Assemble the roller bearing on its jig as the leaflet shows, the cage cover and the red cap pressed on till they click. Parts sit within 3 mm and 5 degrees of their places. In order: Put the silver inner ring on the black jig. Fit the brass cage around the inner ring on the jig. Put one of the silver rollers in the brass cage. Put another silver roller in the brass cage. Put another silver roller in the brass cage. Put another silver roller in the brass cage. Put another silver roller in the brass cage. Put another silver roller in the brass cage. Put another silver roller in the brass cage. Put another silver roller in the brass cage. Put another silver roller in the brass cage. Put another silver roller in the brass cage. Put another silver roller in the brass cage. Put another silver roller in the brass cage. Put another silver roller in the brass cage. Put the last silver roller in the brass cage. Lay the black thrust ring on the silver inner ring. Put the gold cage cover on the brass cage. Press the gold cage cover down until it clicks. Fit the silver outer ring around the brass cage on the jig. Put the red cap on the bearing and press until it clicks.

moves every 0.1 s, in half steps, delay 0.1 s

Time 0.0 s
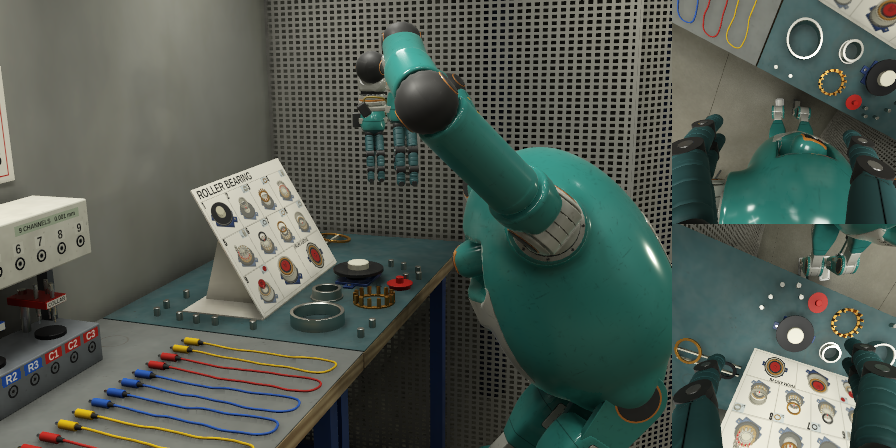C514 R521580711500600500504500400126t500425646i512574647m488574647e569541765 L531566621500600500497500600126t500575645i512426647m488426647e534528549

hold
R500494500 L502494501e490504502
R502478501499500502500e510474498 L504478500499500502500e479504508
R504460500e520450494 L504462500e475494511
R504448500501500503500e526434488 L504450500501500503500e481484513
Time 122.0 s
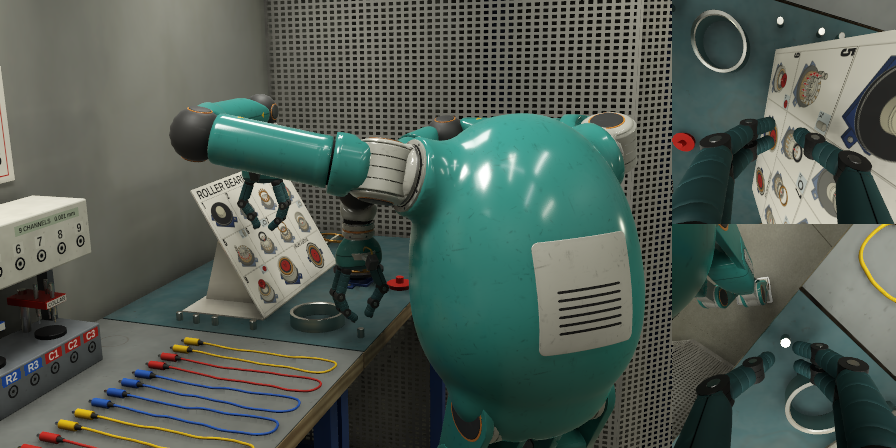C514 R510631614500600500407500463019t500481646i512517646m488518647e557558670 L461600668500600500402500520020t500519646i512483647m488482647e440542596

R508520488499498502500
R505524489
R503524495
R501520498
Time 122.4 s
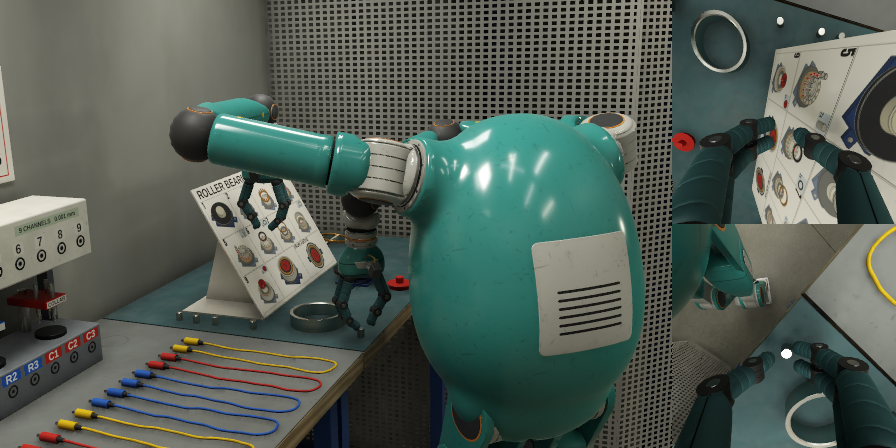C514 R510636612500600500407500463019t500481646i512517646m488518647e557560669 L461600668500600500402500520020t500519646i512483647m488482647e440542596

R500514500
R499508502
hold
hold
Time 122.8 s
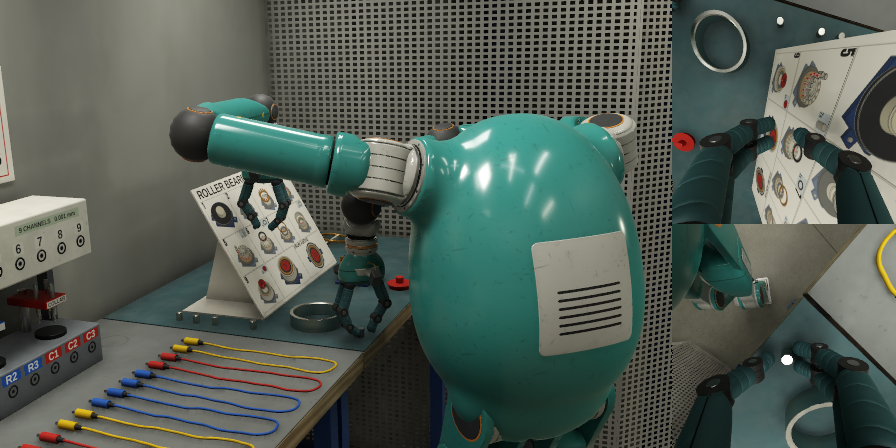C514 R510638612500600500407500463019t500481646i512517646m488518647e557562669 L461600668500600500402500520020t500519646i512483647m488482647e440542596

Rt500504500i500497500m500495499
Rt500505500i500496500m500494499
Rt500505500i500496500m500494500
Rt500505500i500496500m500495500
Rt500505500i500496500m500495500
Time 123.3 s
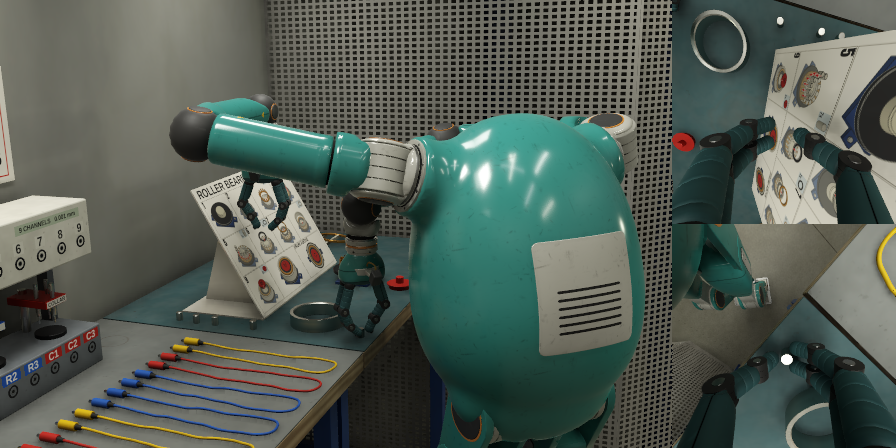C514 R510638613500600500407500463008t500487646i512513646m488512647e557562669 L461600668500600500402500520020t500519646i512483647m488482647e440542596

Rt500505500i500496500m500495500
Rt500500499i500495500m500494500
Rt500499499i500501500m500494499
Rt500505498i500498499m500497498
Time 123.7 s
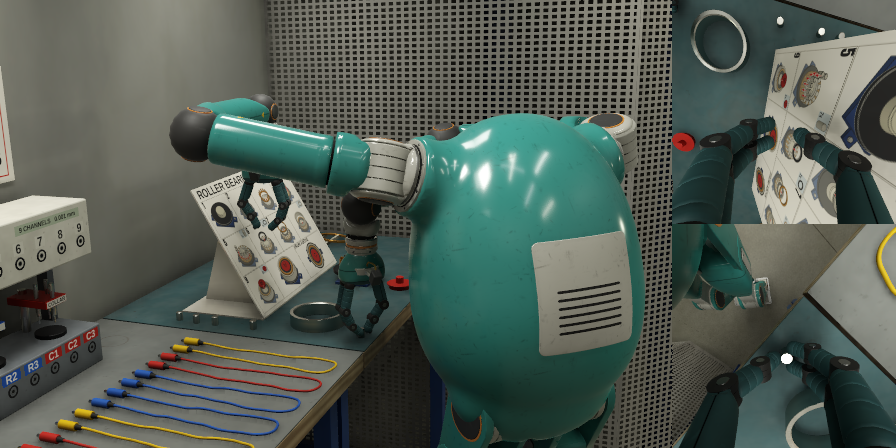C514 R510638613499600500407499463005t500487646i512510647m488508648e557562669 L461600668500600500402500520020t500519646i512483647m488482647e440542596

Rt500510497i500497498m500497498
Rt500511497i500495498m500497498
Rt500508497i500494498m500495498
Rt500506498i500494498m500495498
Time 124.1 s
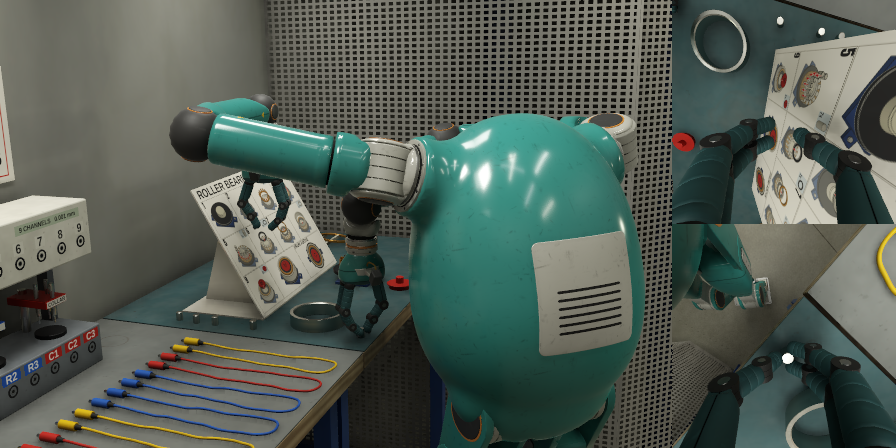C514 R510638613500600500407500463002t500491645i512512647m488509647e557562669 L461600668500600500402500520020t500519646i512483647m488482647e440542596

hold
hold
R500492500
R500484504
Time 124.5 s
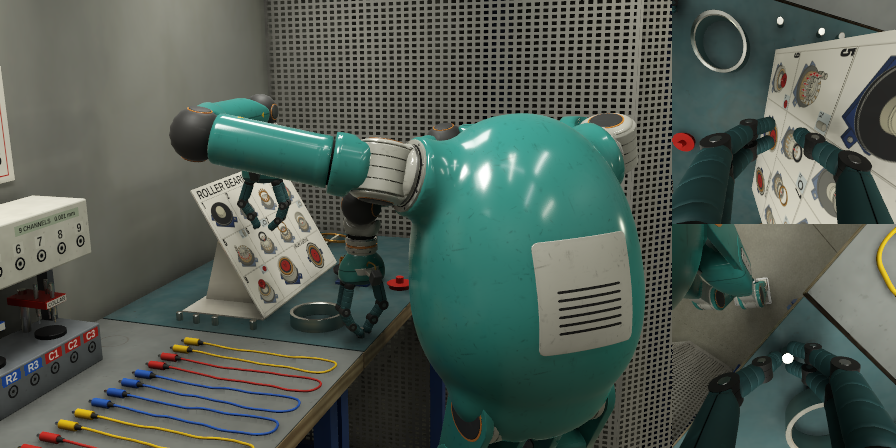C514 R510637613500600500407500463003t500490646i512511647m488509647e557561669 L461600668500600500402500520020t500519646i512483647m488482647e440542596

R499476526
R498470552
R498472576
R497480591
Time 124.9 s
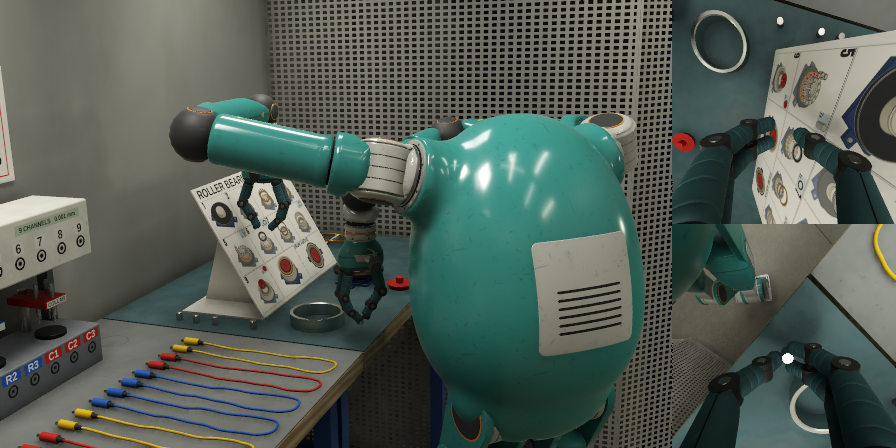C514 R510632623499600500407499463003t500490646i512511647m488509647e561558676 L461600668500600500402500520020t500519646i512483647m488482647e440542596

R497484598501500498500e535486552
R497484598e535484547
R497484598e537490544
R497486598e537494539
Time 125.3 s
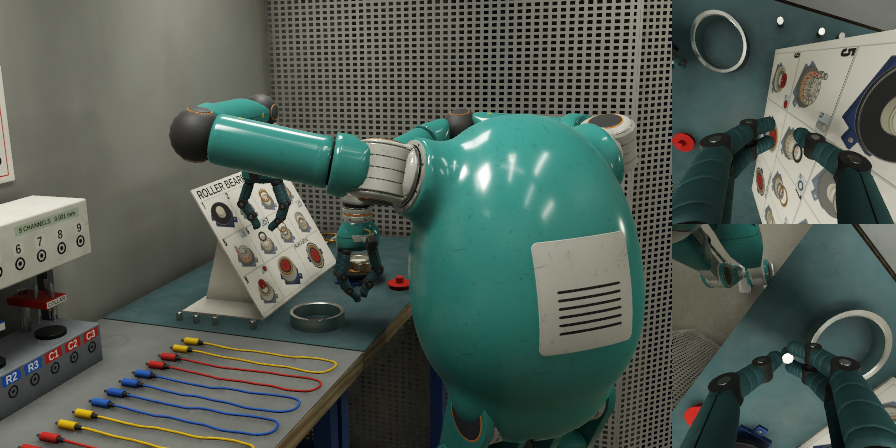C514 R509628644500600500407500463002t500490646i512511647m488509647e569556687 L461600668500600500402500520020t500519646i512483647m488482647e440543596

R496486599e535494534
R497486598e532496530
R497484598e529496527
R497486598e527496523
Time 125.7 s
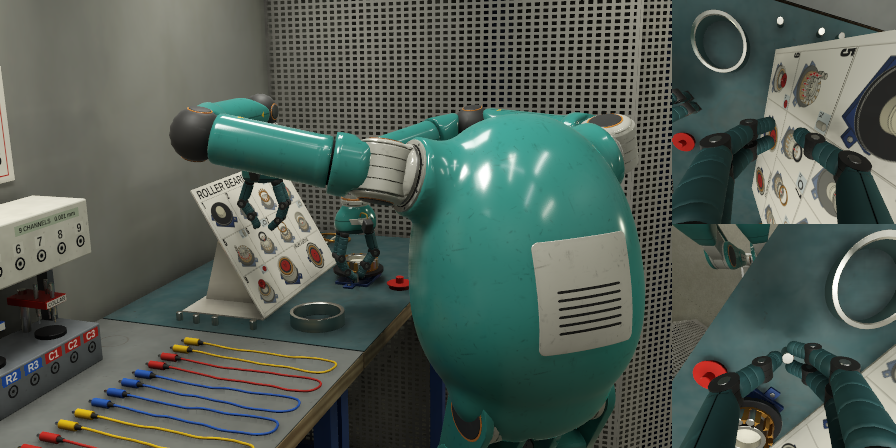C514 R508625666500600500407500463002t500490646i512511647m488509647e577555695 L461600668500600500402500520020t500519646i512483647m488482647e440543596

R497486598
R496486593503500499500
R498490581
R497494567
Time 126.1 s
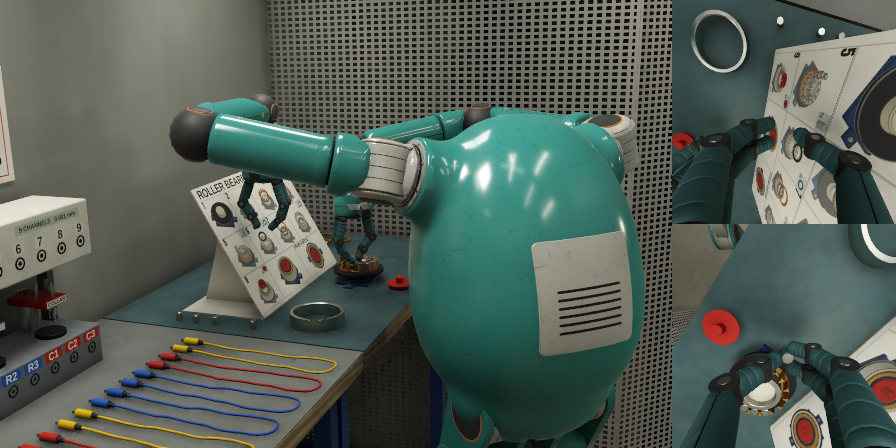C514 R507622686500600500407500462002t500490646i512511647m488509647e581555698 L461600668500600500402500520020t500519646i512483647m488482647e440543596

R499500550
R498506532
R500506515
hold
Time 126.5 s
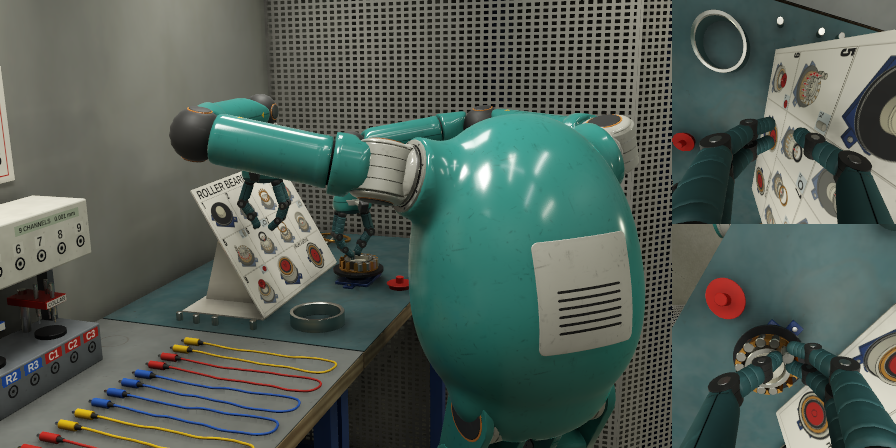C514 R507622694500600500407500462002t500490646i512511647m488509647e581556698 L461600668500600500402500520020t500519646i512483647m488482647e440543596

hold
hold
R500504500
R498510499
R498516499
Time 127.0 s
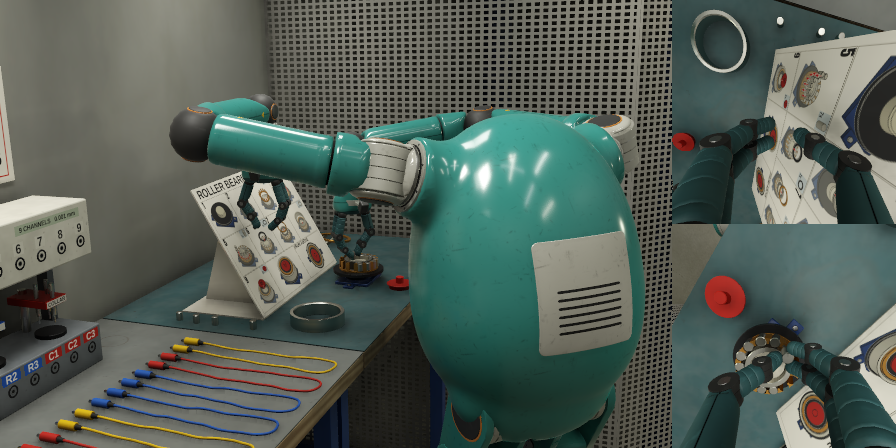C514 R507623694500600501407500463002t500490646i512511647m488509647e581557698 L461600668500600500402500520020t500519646i512483647m488482647e440543596

R500516500498500499500
R502510501
hold
R500500500
